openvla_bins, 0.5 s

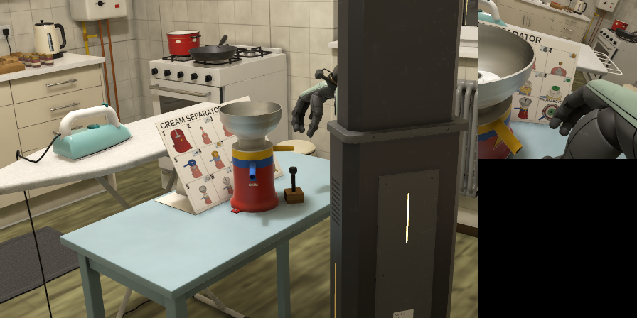R 202 -92 1829, -23 96 18, -44 -26 86, 42, tips 20 26 148, 31 86 149, 8 87 149, -14 48 79. Base. Camera 723, -5 -95 -32

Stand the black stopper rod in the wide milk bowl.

128 176 125 125 130 136 93 128 128 128 128 128 128 128 128 128 128 128 128 128 128 128
